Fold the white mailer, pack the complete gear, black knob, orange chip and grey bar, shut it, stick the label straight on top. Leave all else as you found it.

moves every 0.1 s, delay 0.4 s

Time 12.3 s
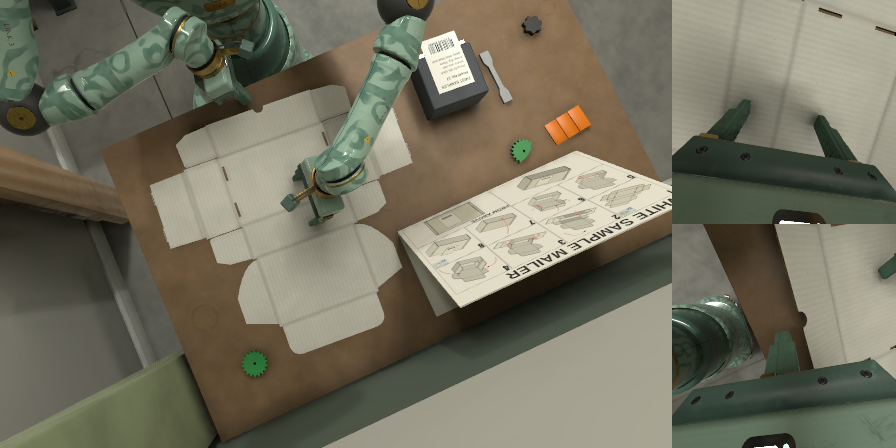C585 R456761342535591478525468409000e373707320 L488762290467594487465500594089e531694362

R511484470500500512500
R513489465503500514500
R513494465507499509500
R512497467509499501500
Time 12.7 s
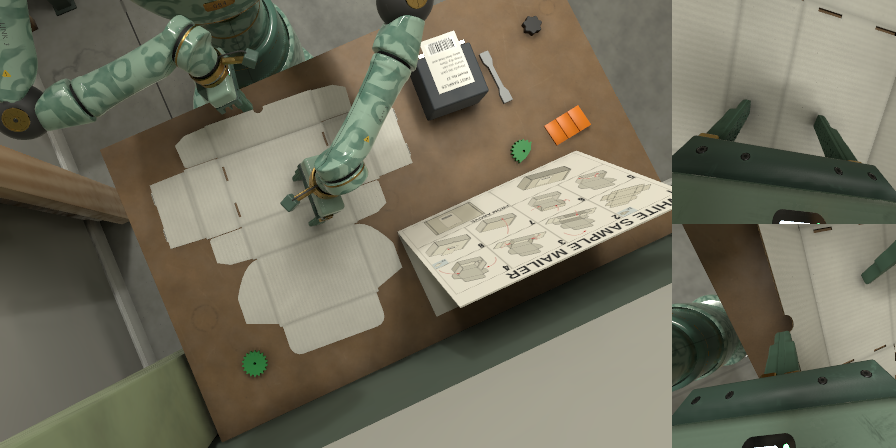C585 R458756336532592478527469409000e375703317 L488762290467594487465501594089e531694362

R511503469507499495500
R510508473504500493500
R507508481502500494500
R503505490501501496500
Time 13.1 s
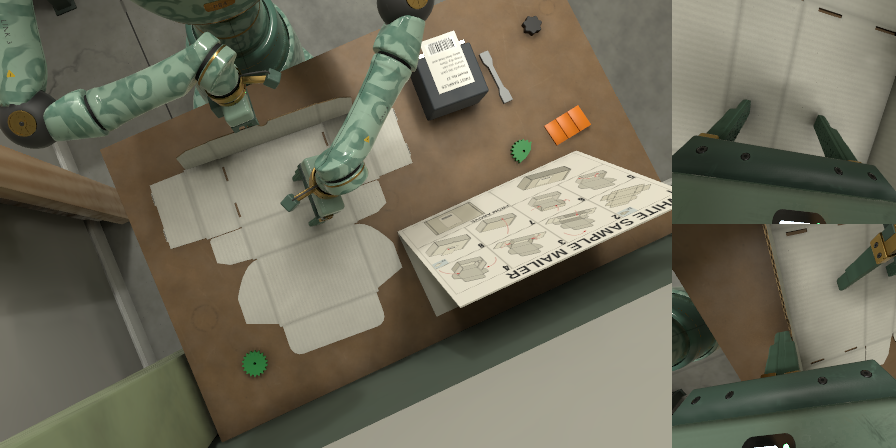C585 R462751325517597483532478408000e384694311 L488762290467594487465501594089e531694362

R496497502498501499500
R487491513495501500500
R475493521492502501500
R465499524491502502500
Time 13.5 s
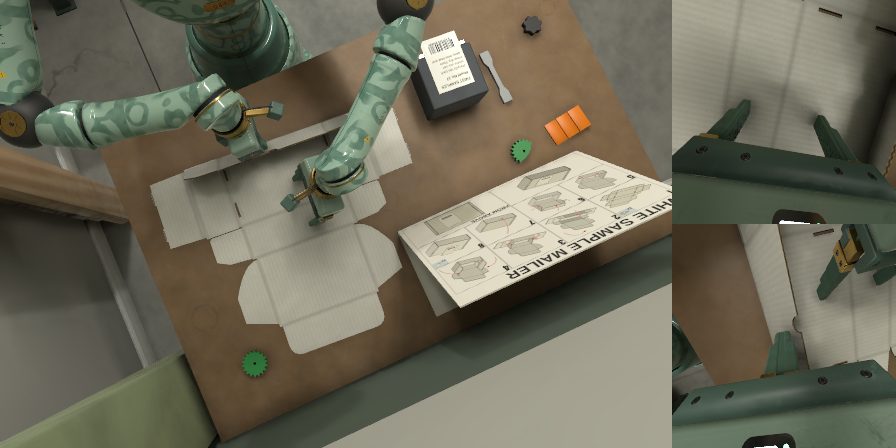C585 R466753315525596492532484407000e381696312 L488762290467594487465500594089e531694363

R458508517494501503500
R454515507497500503500
R453518496500500503500
R455519489
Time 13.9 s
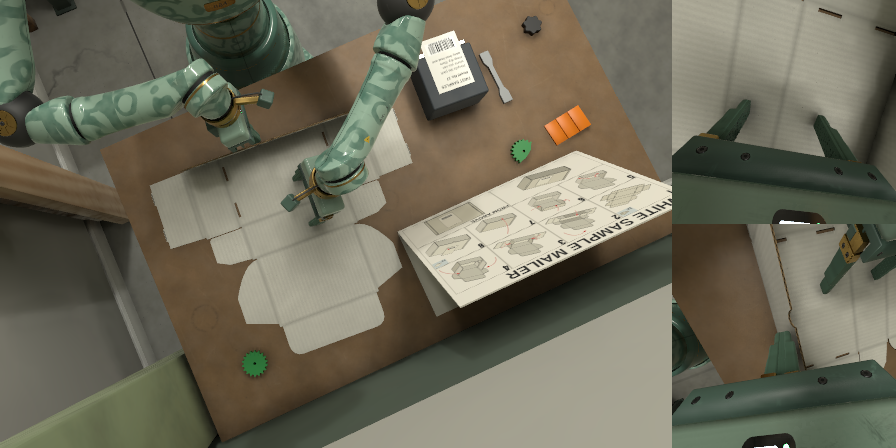C585 R461750320526595485530477407000e376696312 L488762290467594487465500594089e531694363

R457519482502500502500
R462517476503500502500
R478506469504499502500
R496495464505499502500
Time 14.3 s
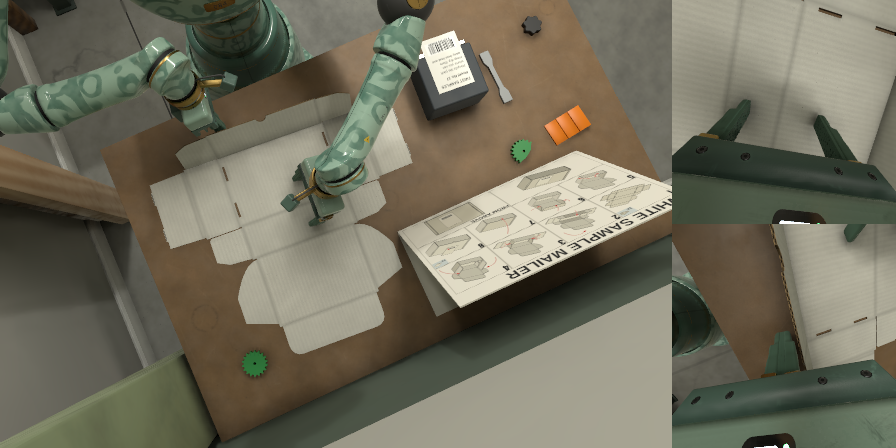C585 R442755324523595479530473409000e360696316 L488762290467594487465500594089e531694363

R513492467506499503500
R524493473508499503500
R532495482509499504500
R536497488510499504500
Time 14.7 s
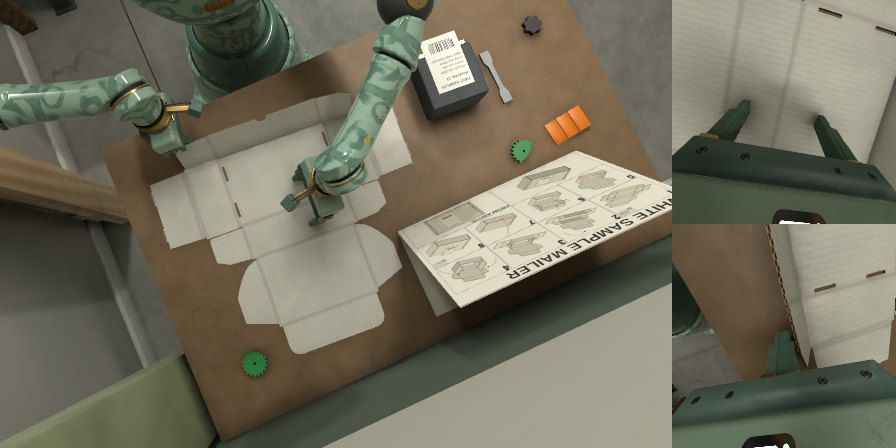C585 R427761315521596483531477408000e346692320 L488762290467594487465501594089e531694363

R537500493512498504500
R536503497513498504500
R530506509512498504500
R521508519510498504500
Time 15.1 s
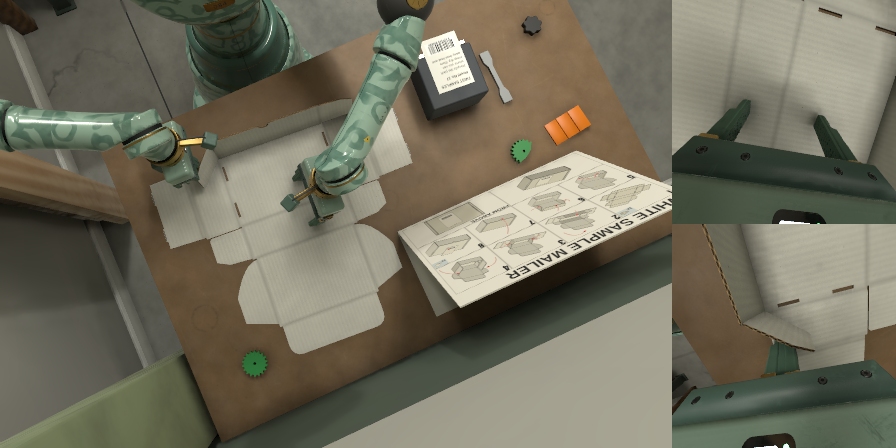C585 R435758304517598494533489406000e356689314 L488762290467594487465501594089e531694363

R513510524508499503500
R509510523506500502500
R506507516
R504503507
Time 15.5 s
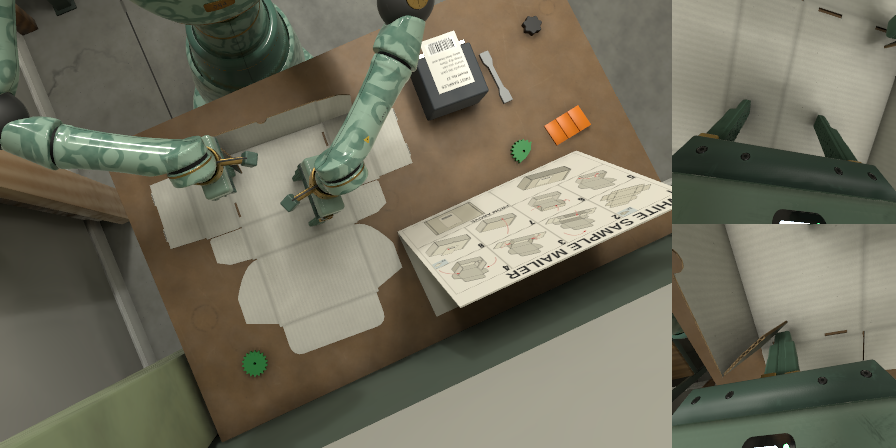C585 R450758304510599512536508407000e375690310 L488762290467594487465500594089e531694363

R502499494499500499500
R501495480497500498500
R500491466495501498500
R500489460494504498500
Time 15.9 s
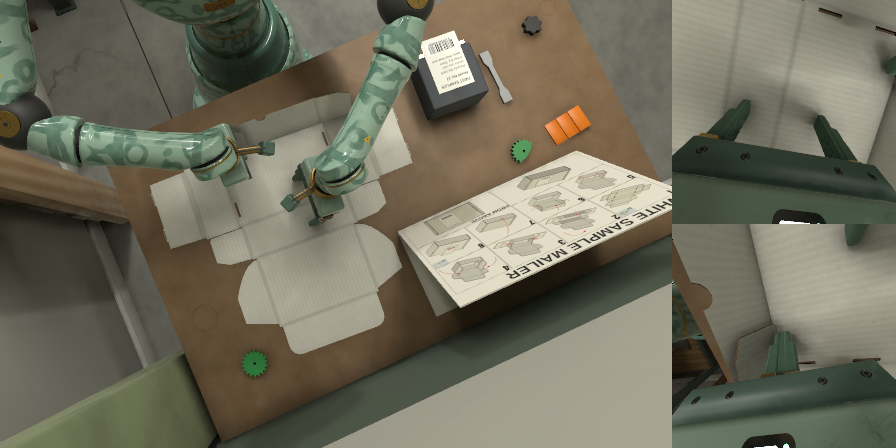C585 R454762313506598520536517408000e381692310 L488762290467594487465500594089e531694363

R499493464494520502500
R497499469495538505500
R493501470496546506500
R488502467496548507500
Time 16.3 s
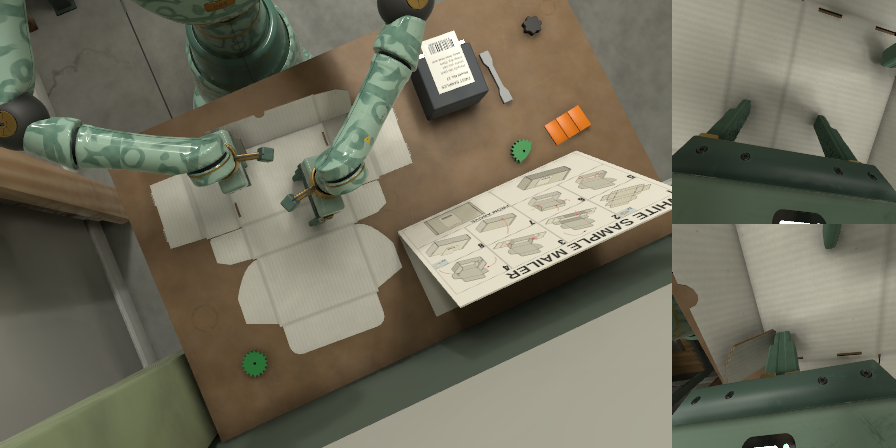C585 R454759306508598516536512408000e381690310 L488762290467594487465500594089e531694363

R482501460496548507500
R477501454496548507500
R473500450496548508500
R473502452496545508500
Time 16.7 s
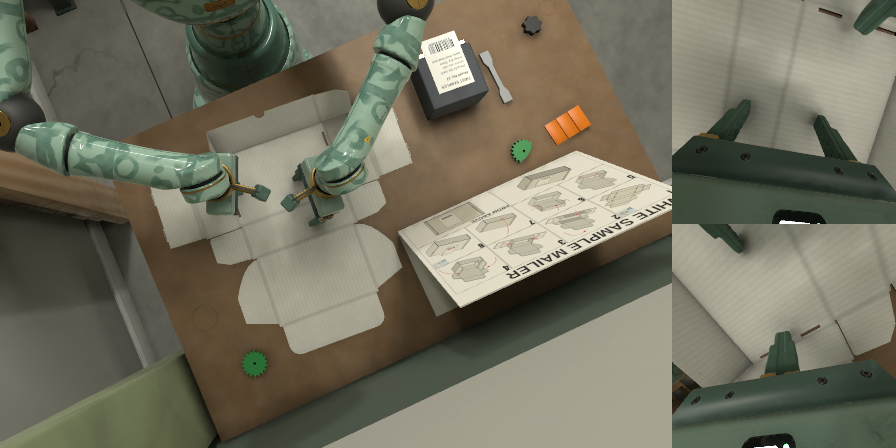C585 R453758292508600505491505401000e381687308 L488762290467594487465500594089e531694363

R479508462497536506500
R487514474498525504500
R494517486498513502500
R499516495499505501500
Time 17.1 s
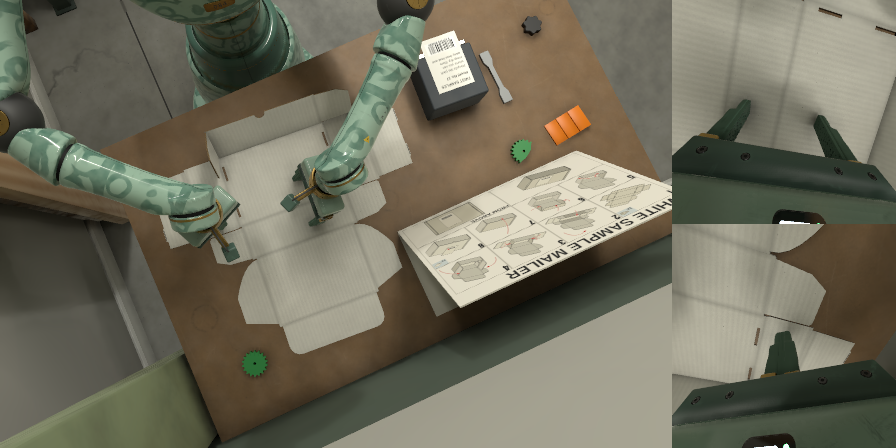C585 R443757274497600497428495431000e383683307 L488762290467594487465500594089e531694363

R501510500
hold
hold
R507503502
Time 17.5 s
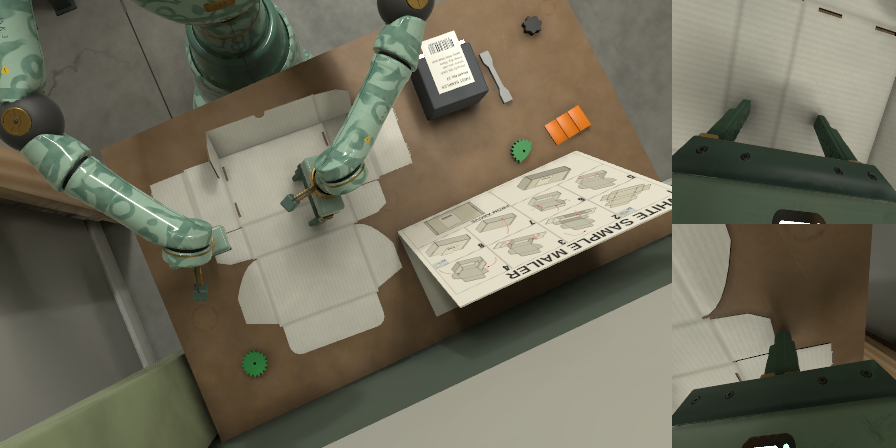C585 R437762262489599496407488465000e390685308 L488762290467594487465500594089e531694363

R512501503
R512500503
R509499502
R508497502
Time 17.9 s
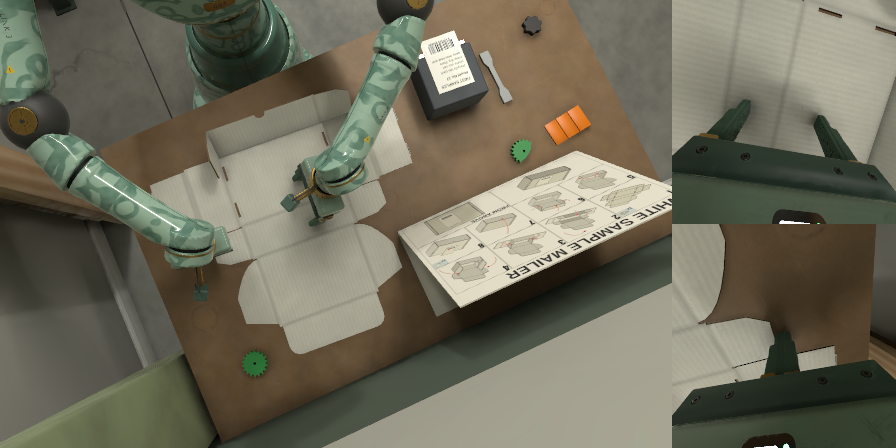C585 R437763262488599496407488466000e391685308 L488762290467594487465500594089e531694362

R507496502
R508494502501498497500
R510492503502498496500 L499515502
R511489503503499493500
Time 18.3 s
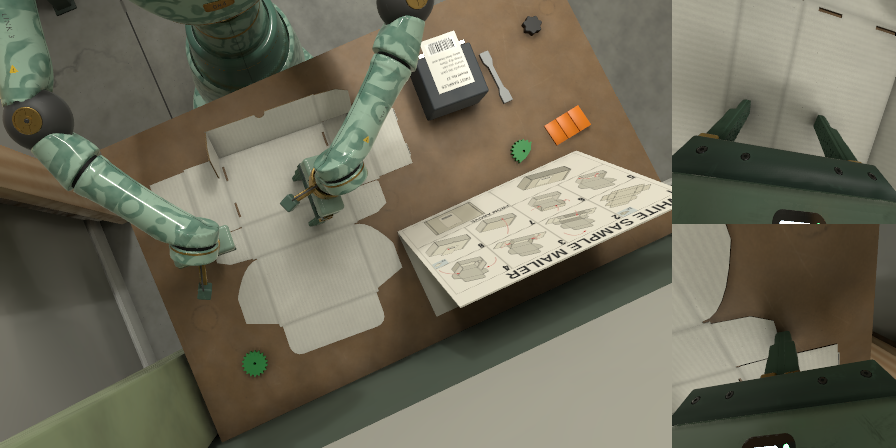C585 R438763262487599495407486466000e393685308 L488762290468594487465500594089e531694362

R513488504504499490500
R514487504505499486500
R516485505506499483500
R519486506507499482500
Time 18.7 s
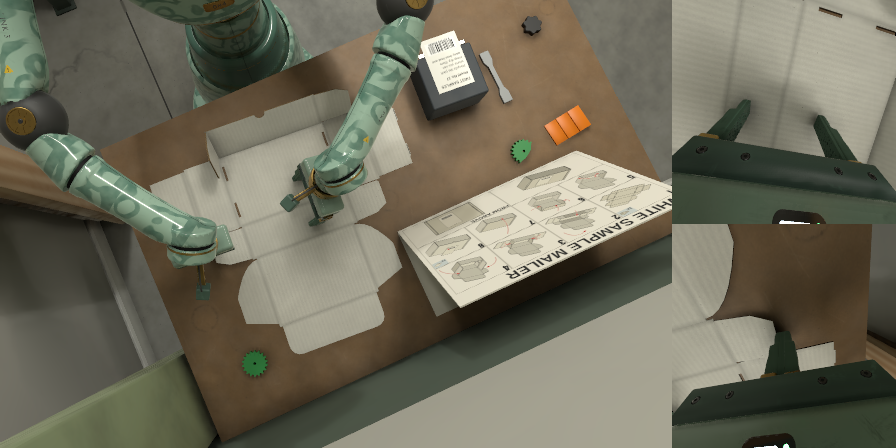C585 R438760262488599495407487466000e391684308 L488762290468594487465500594089e531694362

R519488506508499481500
R510493503508499481500
R497500498507499483500
R483512493505500486500
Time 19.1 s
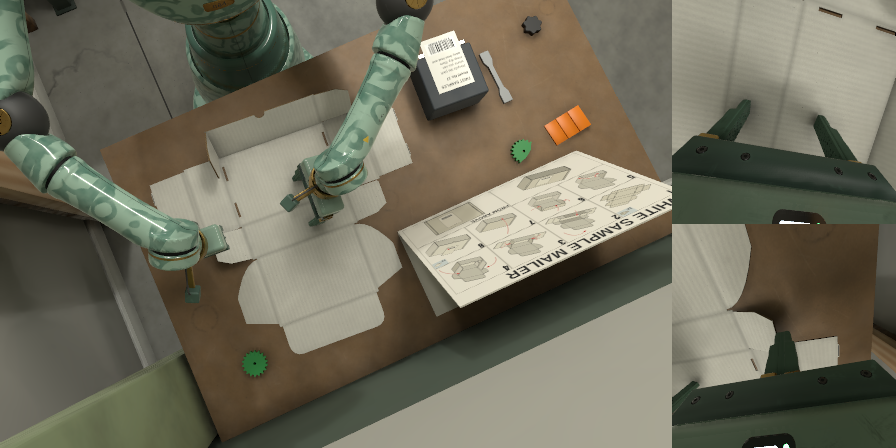C585 R440754263504600501406504466000e384682307 L488762290468594487465500594089e531694362

R476521489504500488500
R481526492503500492500
R493526496501500497500
R507517501
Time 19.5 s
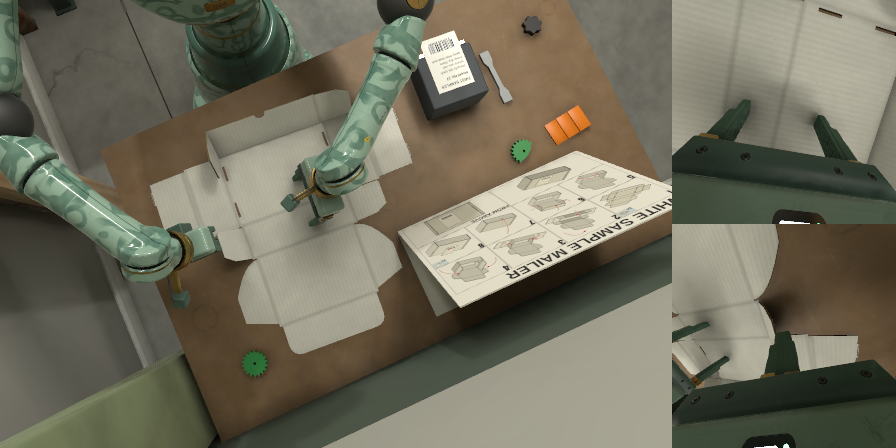C585 R444750265529595511411531466000e377685308 L488762290467594487465500594089e531694363

R515507504e508500499
R516496505500500501500
R514488504498498502500
R515482506494489504500
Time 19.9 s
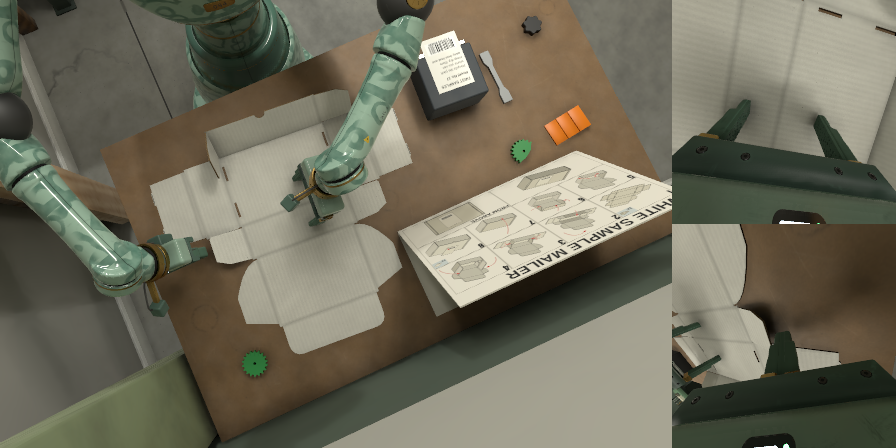C585 R436760262540590515415543468000e374691310 L488762290467594487465500594089e531694363

R517481509490478505500
R522483509486469506500
R525488507485462508500
R529493505485458508500
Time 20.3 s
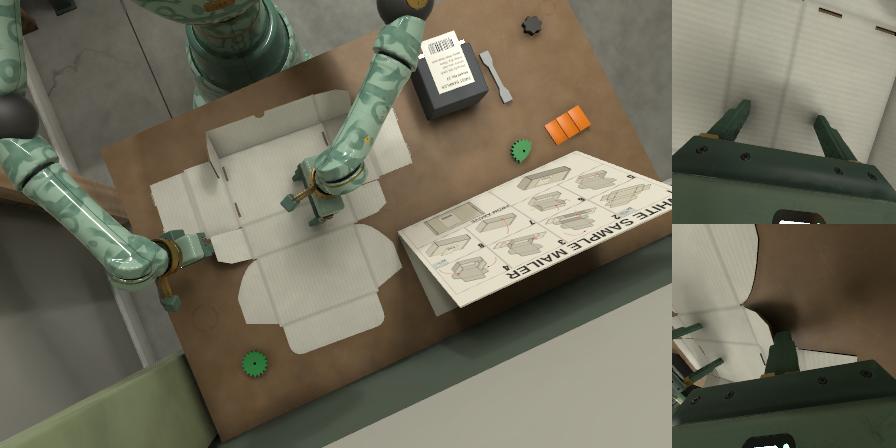C585 R442758264538591514415541467000e376690310 L488762290467594487465500594089e531694362

R533499504487455506500
R533508505489454502500
R531515507491455498500
R527522509493458497500
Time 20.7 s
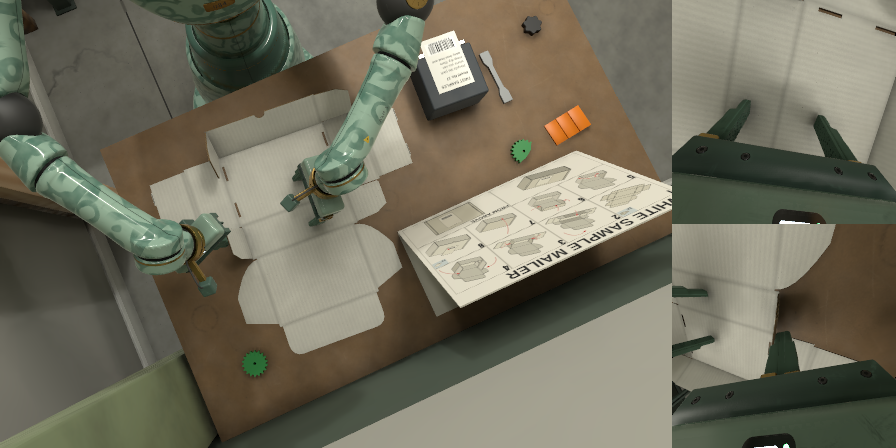C585 R450751268525596509435524428000e382686308 L488762290467594487465500594089e531694362

R523524509494463497500
R516519506496475498500
R510511506498486498500
R506500517500494496500e483502496
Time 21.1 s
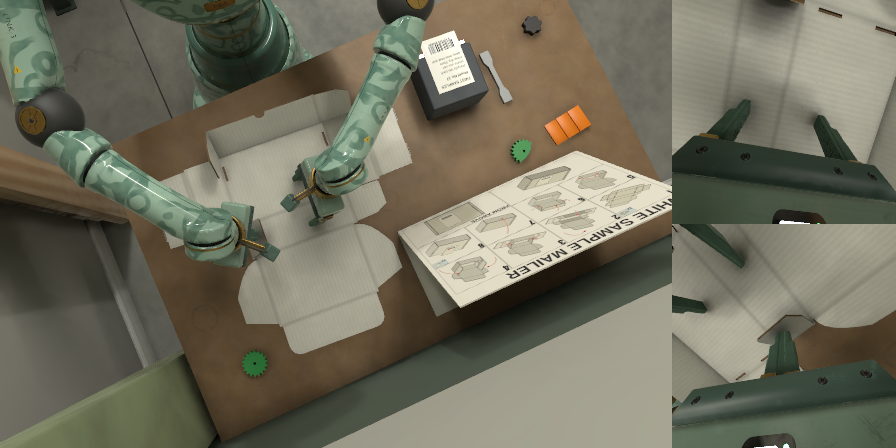C585 R463753271516599506494507400000e398687310 L488762290467594487465500594089e531694362

R504492533502499493500 L499513502
R502491543504500491500 L498506502
R501493547504500491500 L497498502
R499497548502501496500 L497488502
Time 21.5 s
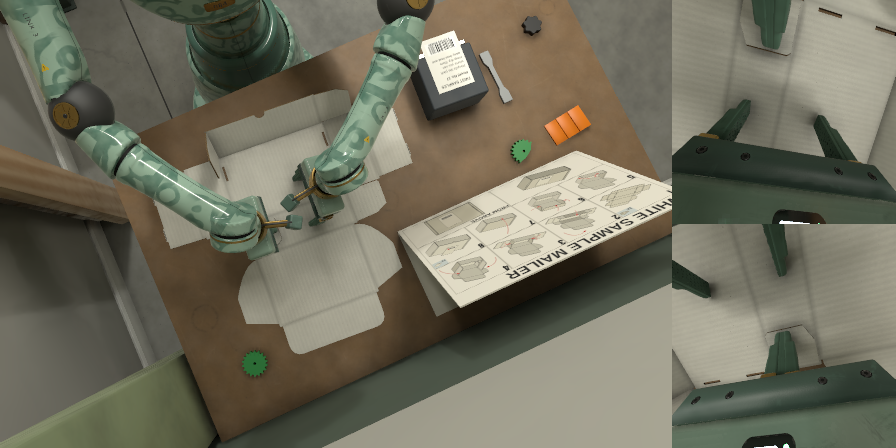C585 R471760275516598506534501406000e406691313 L488762290467594487465500594089e531694362

R495499546500501502500 L498481501e506488498
R495500530 L500486501
L500495501
R499501501
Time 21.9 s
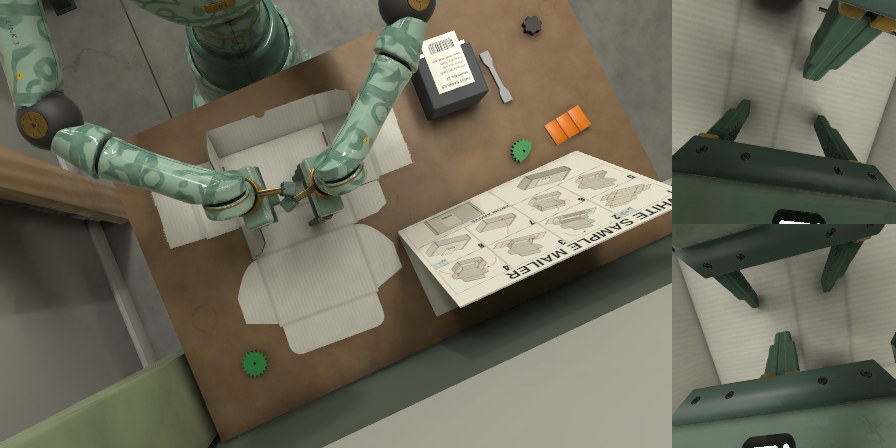C585 R472757291527596510536499407000e391694311 L488762290468594488465500594090e532694363

hold
hold
hold
R501500500500500500540 L513500519499500497460
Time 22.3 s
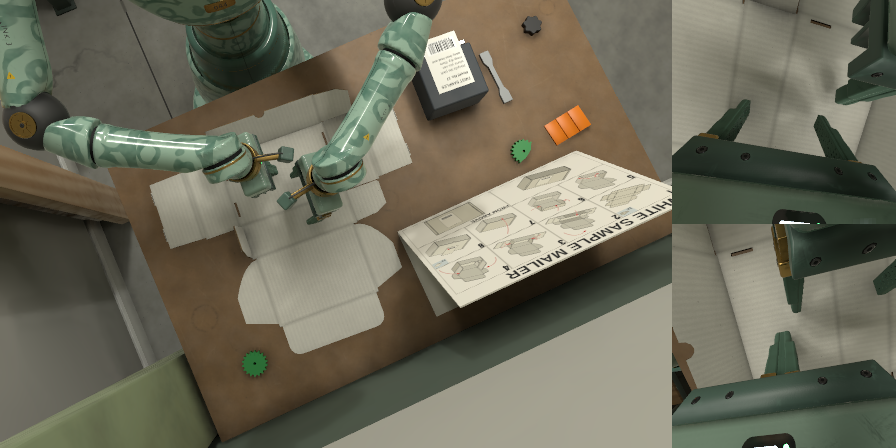C585 R471757304526596509535499406000e386694311 L487756290468594488465500594090e534691362

R502501500500500500540 L527501539499499495460
R502501501500500500540 L534501549499499495460
R501502502500500500540 L533501549499499495460
R499507500500500500540 L532501548500500494462
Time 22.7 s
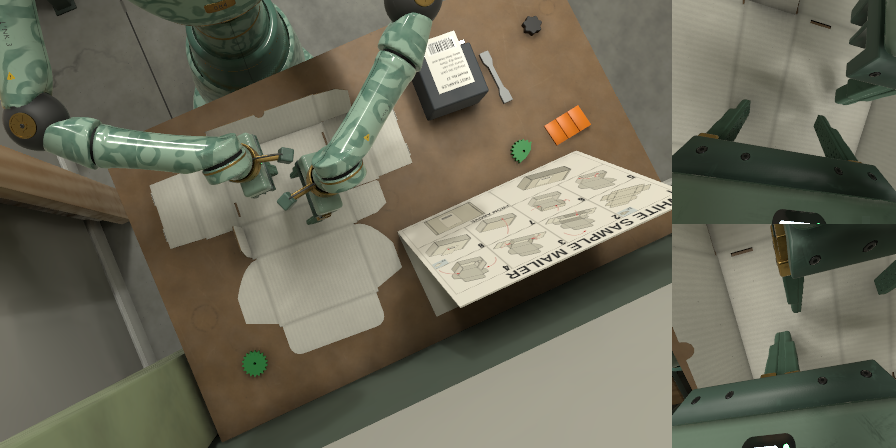C585 R471757304526596509535500406000e386694311 L487756290468594488465500594090e534691362

R499512500 L531501547500500494500
R499513501 L532501548500499494500
R500511501 L531501549500499494500
R500509500 L524501551498499494500
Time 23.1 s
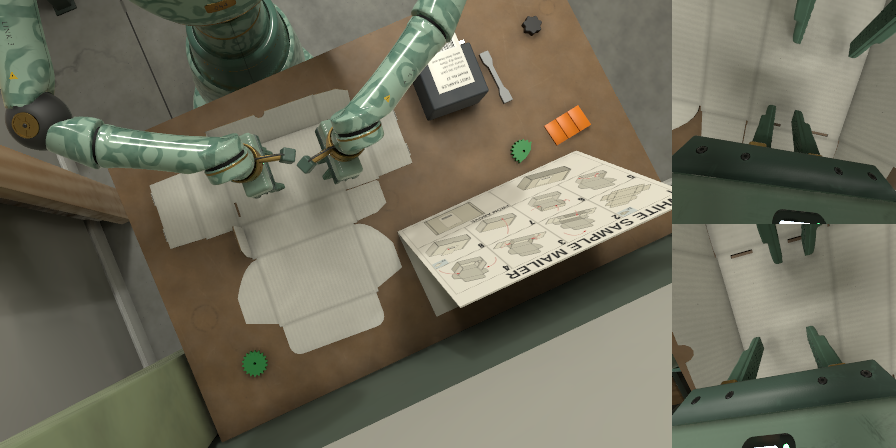C585 R472758304526596509535500406076e387695311 L500756308475596486464505593010e551690376

R500508500 L514502552496499494500
R500509500 L500504552494499493500
L486505546493499493500
L470508523495499496500
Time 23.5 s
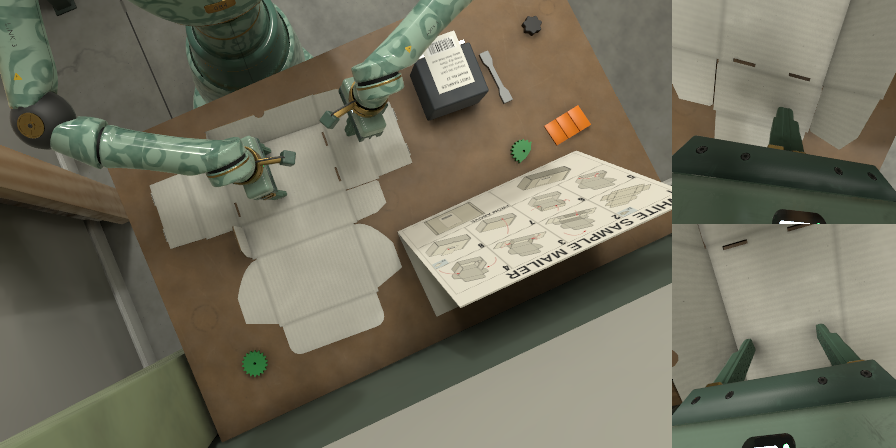C585 R471762304526596510535500406087e388697313 L513757328484597484463509593000e564687394

L463511497498499498500
L484504474501500500500
L509494463504501501500
L512488461506501503500
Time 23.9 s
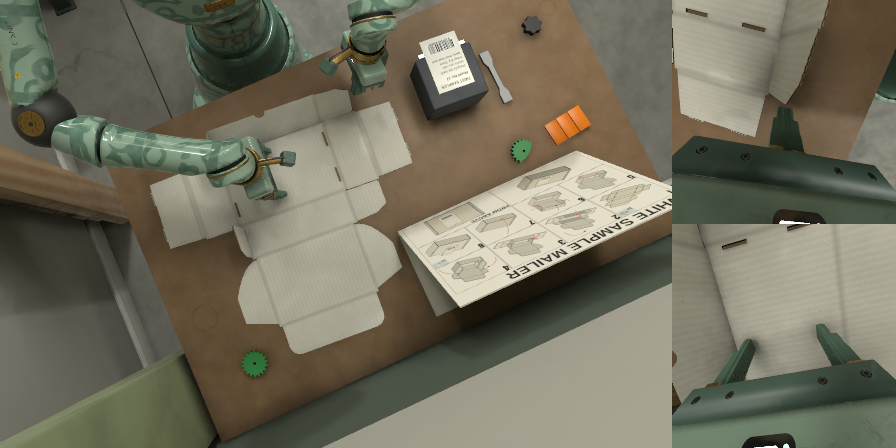C585 R471763304526596510535500406087e388697313 L513758350494597475463521591000e569686410

L500487464508501503500
L487488467509501503500
L480490469510502504500
L477497471512502505500
